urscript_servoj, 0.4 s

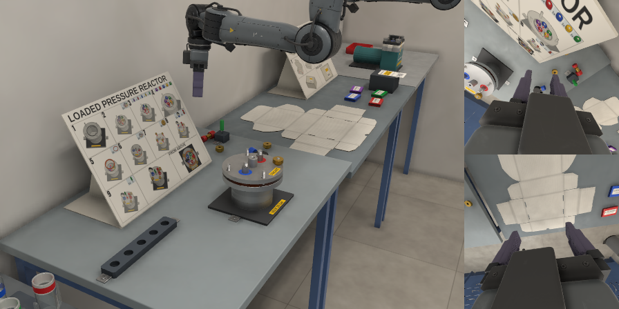R joints -40 12 -7 138 31 -98 -18, 200 -270 1099, 0 0 -100, 0 -100 0, 94. L joints -2 3 -1 100 -24 -99 55, 414 251 1042, 0 12 -99, 50 -86 -10, 40. Torso joints 726. Base. Camera -324 1457 1510, 41 -80 -43, -89 -46 1
servoj([-0.7008, 0.2044, -0.1280, 2.4109, 0.5480, -1.7084, -0.3137]) # right
rq_move(0) # right
servoj([-0.0346, 0.0551, -0.0130, 1.7522, -0.4223, -1.7329, 0.9611]) # left
rq_move(146) # left
set_torso([0.726])
set_base([0.000, 0.000, 0.0000])

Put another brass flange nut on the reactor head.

servoj([0.1366, 0.1369, -0.3186, 1.5579, -0.0114, -1.6926, 1.6597]) # left
